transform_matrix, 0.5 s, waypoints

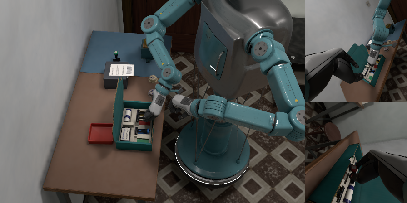R 480 90 908, 50 -24 -83, 51 86 6, 3, tips 16 34 124, 16 58 125, 7 45 65. L 418 255 1103, 14 -22 -97, -49 83 -26, 11, tips 15 -28 124, 15 -66 126, 6 -44 74. Base. Camera 834 1005 2213, -25 -58 -77, -92 39 0
right matrix: -0.694 0.513 0.505 0.480 0.458 0.856 -0.240 0.090 -0.555 0.064 -0.829 0.908; gripper: 0.003; thumb: 0.016 0.034 0.124; index: 0.016 0.058 0.125; middle: 0.007 0.045 0.065
left matrix: -0.861 -0.490 0.136 0.418 -0.508 0.832 -0.221 0.255 -0.005 -0.260 -0.966 1.103; gripper: 0.011; thumb: 0.015 -0.028 0.124; index: 0.015 -0.066 0.126; middle: 0.006 -0.044 0.074
base: 0.000 0.000 0.000

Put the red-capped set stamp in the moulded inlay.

right matrix: -0.738 0.463 0.491 0.484 0.396 0.886 -0.239 0.084 -0.546 0.018 -0.838 0.885; gripper: 0.000; thumb: 0.017 0.040 0.122; index: 0.017 0.052 0.123
left thumb: 0.015 -0.029 0.124
